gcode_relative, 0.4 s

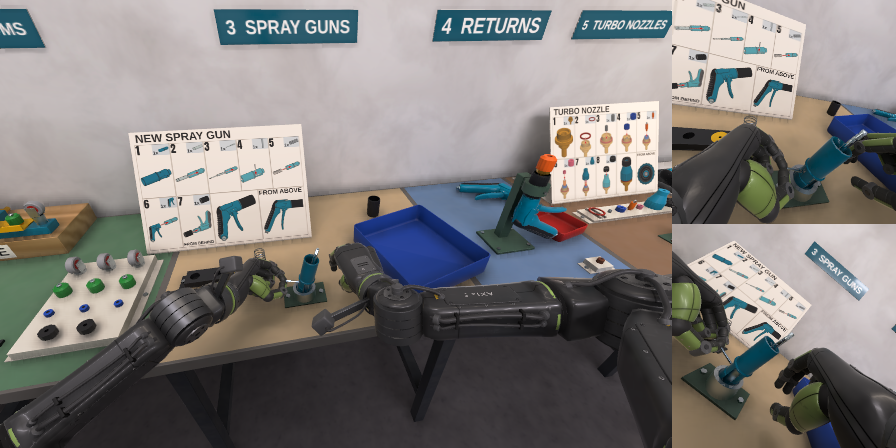R 537 -114 839, 56 7 -83, 82 11 56, 18, tips 15 30 124, 23 63 125, 7 63 125, -10 40 66, -22 39 60. L 547 -2 822, 13 -79 -60, -99 -12 -6, 0, tips 18 -40 105, 19 -52 108, 7 -44 67, -10 -41 59, -22 -40 54. Base. Head -11 35. Camera 108 -17 1282, 80 -16 -58, -20 -98 0

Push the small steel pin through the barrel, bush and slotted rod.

T1 G91 G1 X0.0 Y-0.3 Z-0.1
T2 G91 G1 X-0.1 Y1.7 Z1.3
T2 M100 (index) -0.3 1.2 -0.5
